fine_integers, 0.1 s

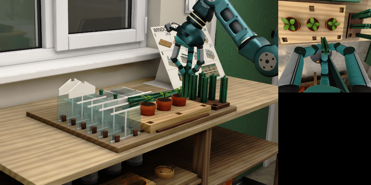R 435 -273 1093, 0 -25 -97, -94 -32 8, 16, tips 0 -17 152, 17 10 153, -11 7 151. Base. Camera 534 1150 1380, 4 -97 -25, -100 -5 3
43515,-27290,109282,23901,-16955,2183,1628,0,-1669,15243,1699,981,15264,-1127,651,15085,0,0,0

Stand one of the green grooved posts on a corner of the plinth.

46812,-23115,109302,23648,-16773,2537,115,0,-640,14753,401,82,14563,-417,245,14685,17,0,-1
